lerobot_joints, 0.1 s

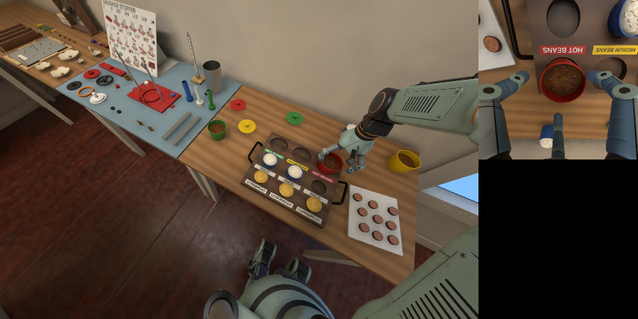R joints -8 20 99 -2 51 -50, 470 68 89, 0 0 -100, 51 86 0, 101, tips 0 -59 146, 51 29 147, -50 29 147. Torso joints 203. Base. Camera 32 243 613, 42 24 -88, 50 -87 0
{"j1.pos": -8.0, "j2.pos": 20.1, "j3.pos": 99.0, "j4.pos": -1.9, "j5.pos": 50.8, "j6.pos": -50.1, "grip.pos": 71, "thumb_x.pos": 0.0, "thumb_y.pos": -58.5, "thumb_z.pos": 146.3, "index_x.pos": 50.6, "index_y.pos": 28.9, "index_z.pos": 146.5, "middle_x.pos": -50.5, "middle_y.pos": 29.0, "middle_z.pos": 146.6, "t1.pos": 202.6, "forward.pos": 0.0, "left.pos": 0.0, "turn_left.pos": 0.0}

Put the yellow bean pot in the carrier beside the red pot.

{"j1.pos": -3.5, "j2.pos": 21.5, "j3.pos": 93.6, "j4.pos": -0.8, "j5.pos": 54.9, "j6.pos": -55.2, "grip.pos": 71, "thumb_x.pos": 0.0, "thumb_y.pos": -58.8, "thumb_z.pos": 146.3, "index_x.pos": 51.3, "index_y.pos": 29.7, "index_z.pos": 146.3, "middle_x.pos": -51.1, "middle_y.pos": 28.8, "middle_z.pos": 146.4, "t1.pos": 202.5, "forward.pos": -0.2, "left.pos": -0.2, "turn_left.pos": 0.0}
